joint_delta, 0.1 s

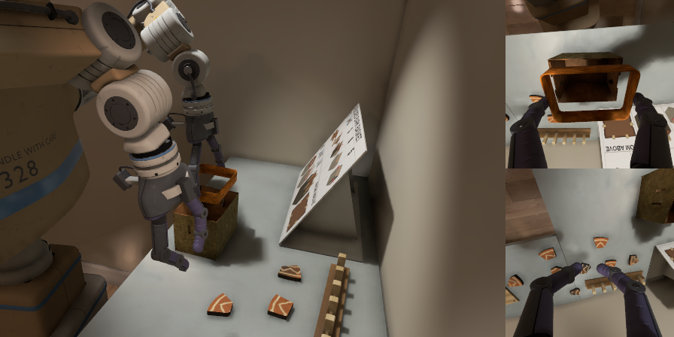R joints 132 26 -109 105 -72 20 104, 438 -183 163, 23 9 -97, 38 91 17, 21, tips 0 -19 146, 0 18 146. L joints 132 3 -109 89 -71 30 74, 423 78 160, 15 -2 -99, 22 97 2, 125, tips 0 73 146, 0 -68 146. Torso joints 389. Base. Camera 536 -590 495, -3 91 -41, 100 5 6

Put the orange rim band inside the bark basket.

R500500500500500500500501i500500500 L507494489508522508523485t500491504i500515503 B500500500
